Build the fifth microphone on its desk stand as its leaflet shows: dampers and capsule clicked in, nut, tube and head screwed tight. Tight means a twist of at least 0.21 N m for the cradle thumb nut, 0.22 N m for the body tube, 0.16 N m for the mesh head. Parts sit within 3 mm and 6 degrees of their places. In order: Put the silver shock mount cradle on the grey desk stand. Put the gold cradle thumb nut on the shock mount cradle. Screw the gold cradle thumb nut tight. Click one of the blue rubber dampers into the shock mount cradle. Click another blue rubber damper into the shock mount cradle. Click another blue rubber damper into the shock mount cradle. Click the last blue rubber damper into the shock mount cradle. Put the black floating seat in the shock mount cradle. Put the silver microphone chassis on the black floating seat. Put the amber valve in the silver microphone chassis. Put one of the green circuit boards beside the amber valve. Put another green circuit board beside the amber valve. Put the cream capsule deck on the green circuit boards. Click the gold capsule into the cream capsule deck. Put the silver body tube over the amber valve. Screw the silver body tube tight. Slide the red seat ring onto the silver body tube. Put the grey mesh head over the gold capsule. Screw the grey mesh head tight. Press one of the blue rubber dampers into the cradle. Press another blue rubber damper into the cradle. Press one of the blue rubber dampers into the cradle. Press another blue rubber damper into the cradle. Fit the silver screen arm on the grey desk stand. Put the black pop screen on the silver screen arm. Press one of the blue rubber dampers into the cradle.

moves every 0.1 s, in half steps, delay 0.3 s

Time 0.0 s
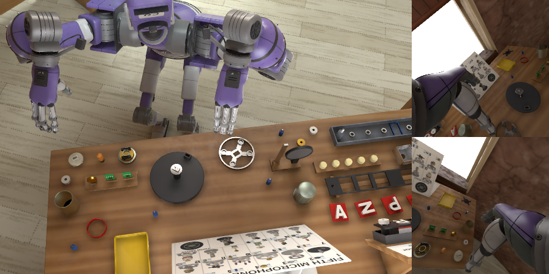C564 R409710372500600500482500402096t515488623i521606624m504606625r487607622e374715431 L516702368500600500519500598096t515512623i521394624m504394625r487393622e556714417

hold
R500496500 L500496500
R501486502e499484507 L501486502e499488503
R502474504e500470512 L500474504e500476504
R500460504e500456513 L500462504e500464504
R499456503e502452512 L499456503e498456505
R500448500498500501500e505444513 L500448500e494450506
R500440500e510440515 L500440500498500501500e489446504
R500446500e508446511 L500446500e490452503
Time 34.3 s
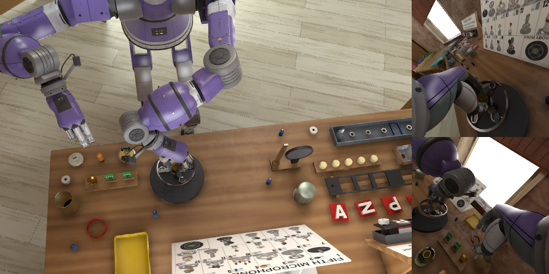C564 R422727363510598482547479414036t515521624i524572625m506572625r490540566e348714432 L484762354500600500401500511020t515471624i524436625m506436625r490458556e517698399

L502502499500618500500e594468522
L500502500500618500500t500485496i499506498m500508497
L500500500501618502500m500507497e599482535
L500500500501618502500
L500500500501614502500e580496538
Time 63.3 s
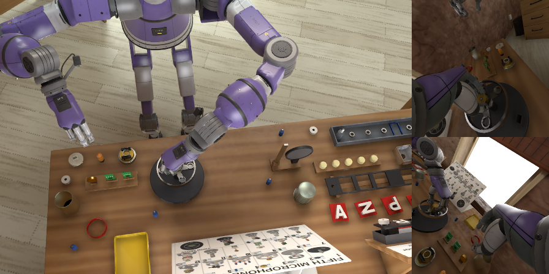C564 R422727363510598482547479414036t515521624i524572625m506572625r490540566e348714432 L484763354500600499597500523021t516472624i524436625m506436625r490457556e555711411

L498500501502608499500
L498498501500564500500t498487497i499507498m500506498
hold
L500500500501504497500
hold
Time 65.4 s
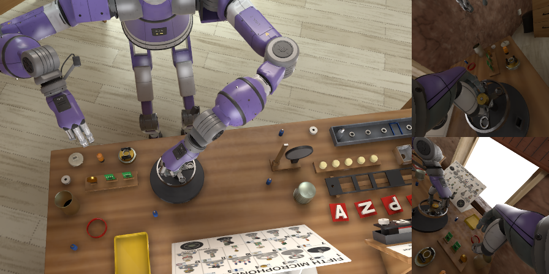C564 R422727363510598482547479414036t515521624i524572625m506572625r490540566e348714432 L484763354501600500581500559031t515477625i524430626m506430626r490459564e560703414

L499500498499408498500r500500501
L499500498500398500500
L499500498500388500500
L499500498499382498500e413510457
L499500498499378498500
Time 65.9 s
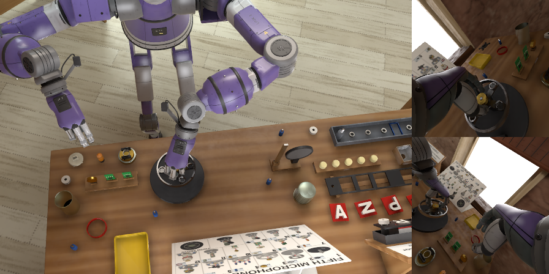C564 R422727363510598482547479414036t515521624i524572625m506572625r490540566e348714432 L484763354500600500525500597031t515476625i524430626m506430626r490460566e558702412

L500500500501378497500e393514463
L499502503504380498500e390490469
L499502503503380496500e387458477
L500498500501380497500e392468486
L499496503501410497500
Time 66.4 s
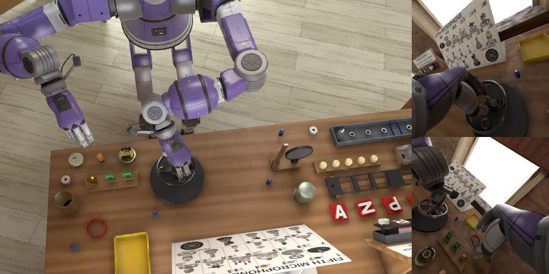C564 R422727363510598482547479414036t515521624i524572625m506572625r490540566e348714432 L484763354499600500428500570031t515476625i524430626m506430626r490460566e537706403

L499498503502454499500
L501500502500488500500
hold
hold
Lt500498500i499501500m500502500
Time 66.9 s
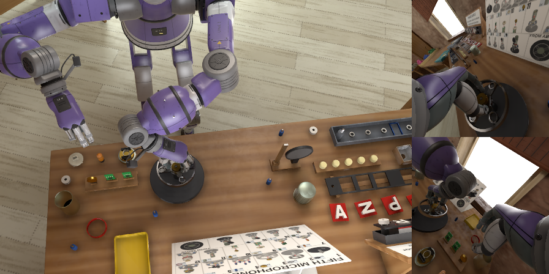C564 R422727363510598482547479414036t515521624i524572625m506572625r490540566e348714432 L484763354500600500400500504031t515476625i524430626m506430626r490460566e516702399

Lt500493500i499506500m500506500
hold
Lt500494500i500506500m500506500
L502502499t500498499i500501500m500502499
L502502499500502500500t501492498i500503499m500504498r500500499
Lt501486496i499505498m499506497r500500497
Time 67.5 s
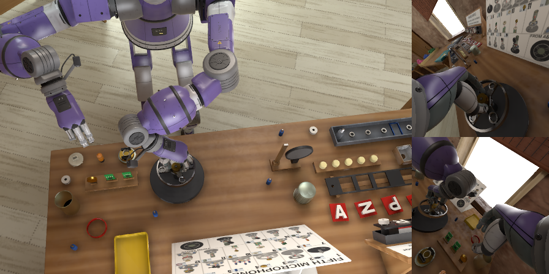C564 R422727363510598482547479414036t515521624i524572625m506572625r490540566e348714432 L484763354500600500400500504024t515473625i523434626m506434626r490460566e516702399

Lt501482495i499507498m499508497
L500500500500508500500t501483495r500500497
L502500499500548500500t501486496i499505498m500506497r500500497e533472502
L503500501500592500500t501489497i500504499m500505498
L503500501500614500500t500488497m501506498r500500497
L503500501500620500500t500486496i499505499
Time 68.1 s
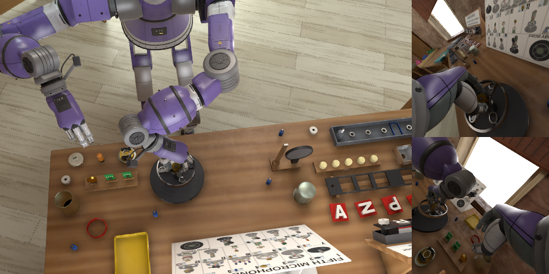C564 R422727363510598482547479414036t515521624i524572625m506572625r490540566e348714432 L484763354500600500400500507021t515472625i523436625m506436626r490460563e517702399

L502500499500622500500t499485496i499506498m500506498r500499497
L502500499500624500500t499484495r500499497e603484535
L502500499500620500500
L502500499500618500500t499484496r500499498e587492542
L502500499501610502500
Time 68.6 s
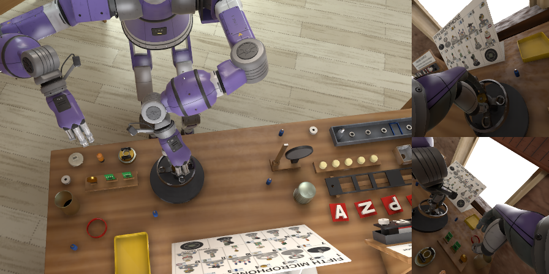C564 R422727363510598482547479414036t515521624i524572625m506572625r490540566e348714432 L484763354500600500447500585021t516472625i524436625m506436625r490459559e538695403

L502500499501598502500e545490528
L502500499499590503500
L502500499499580503500
L501500497499574503500
L501500497499570503500e510556501
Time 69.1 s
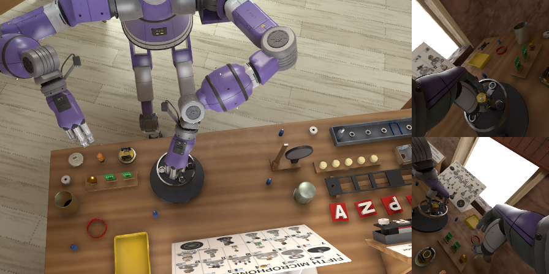C564 R422727363510598482547479414036t515521624i524572625m506572625r490540566e348714432 L484763354501600500548499587020t516471625i524435625m506436625r490458556e558692413

L499500498500576500500t498486495i499508498m500507497r500499500e501592497
L501500497500584500500e476604486
L501500497501594502500
L501500497501604502500
L499500498500616500500
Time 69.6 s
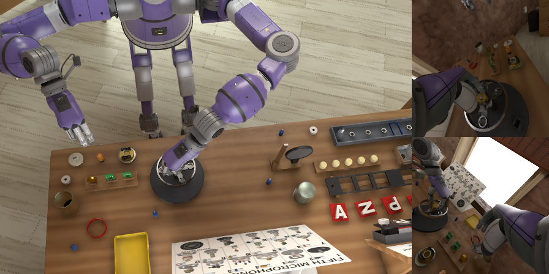C564 R422727363510598482547479414036t515521624i524572625m506572625r490540566e348714432 L484763354501600500589500545020t516471625i524435625m506436625r490458556e559702413

L500502500500618500500e368492447
L498500501502606499500
L498498501502564499500
hold
hold
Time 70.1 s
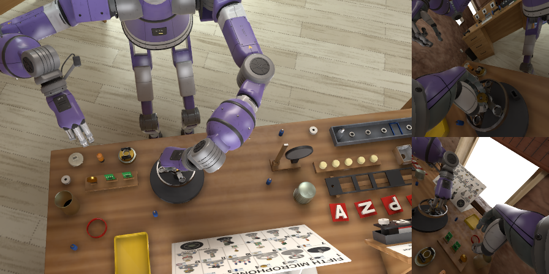C564 R422727363510598482547479414036t515521624i524572625m506572625r490540566e348714432 L484763354499600500584500446020t515470624i525435625m506435625r490457556e532711402

hold
Lt499491498i499504499m500505499
Lt500498500i500501500m500501500
L500500500500498500500t500501500i500499500m500499500
L500500500500490500500t500501500i500498500m500498500
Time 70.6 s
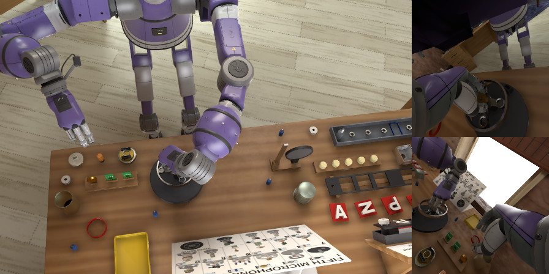C564 R422727363510598482547479414036t515521624i524572625m506572625r490540566e348714432 L484763354500600500573500431021t515471624i524436625m506436625r490457556e526711401

L502502499500452500500t500501500i500498500m500498500e572502515
L502500499497410499500t500502500i500497500m500497500
L503500501498384501500t500502500
L501498502499382503500i500498500e617490552
L498498501500392504500
L498496501499406503500r500501502e558454532
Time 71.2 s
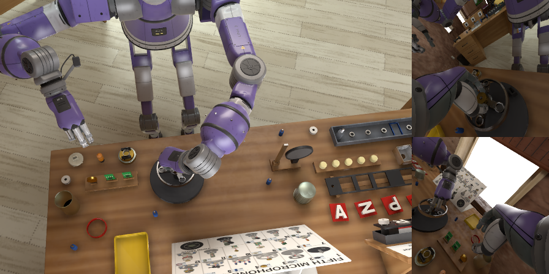C564 R422727363510598482547479414036t515521624i524572625m506572625r490540566e348714432 L484763354501600499595498467027t515474624i525432625m506432625r490457556e546711406

L498500501499412503500i499499500m500499500r500501505
L498500501499418503500r500501505
L499500503499422503500t500501500r500501505e511478508
L500498500500420500500r500501505
L500500500500414500500r500501504
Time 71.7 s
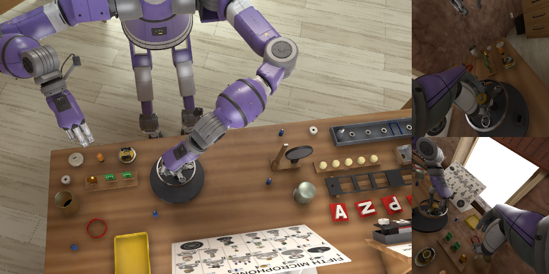C564 R422727363510598482547479414036t515521624i524572625m506572625r490540566e348714432 L484763354501600500585499553030t515475624i524430625m506431625r490458559e560701414

L499500498498408501500r500501503
L499500498498398501500
L497500499500386500500e433510461
L499500498500382500500
L499500498501380497500e402512458
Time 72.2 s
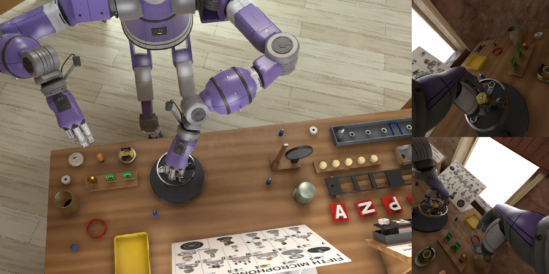C564 R422727363510598482547479414036t515521624i524572625m506572625r490540566e348714432 L484763354500600500534500594031t515476624i524430625m506430625r490459565e558701413

L500500500501380497500
L498500501501376497500e390510469
L499502503502378499500e392486477
L499500503502380499500e396488484
L499498503501406497500
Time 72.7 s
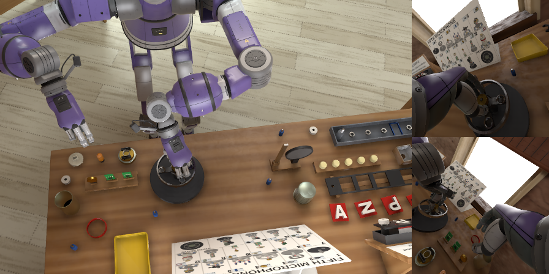C564 R422727363510598482547479414036t515521624i524572625m506572625r490540566e348714432 L484763354499600499429500570031t514477624i524430625m506430625r490460566e532705401

L497500504504454498500
hold
hold
hold
hold
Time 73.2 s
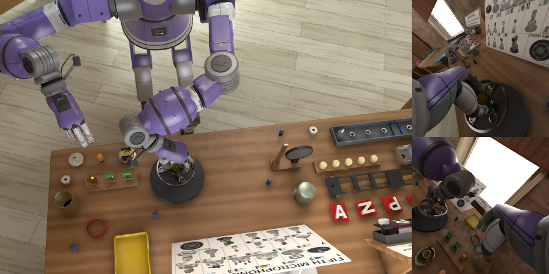C564 R422727363510598482547479414036t515521624i524572625m506572625r490540566e348714432 L484763354500600500400500504031t514476624i524430625m506430625r490460566e517704399

Lt501497500i500504500m500504500
Lt500495500i500505500m500505500
L502500499498502501500i500505500m500505500
Lt500501500i500506500m500505500
Lt500501500i500506500m500506500
Li500503500m501500500
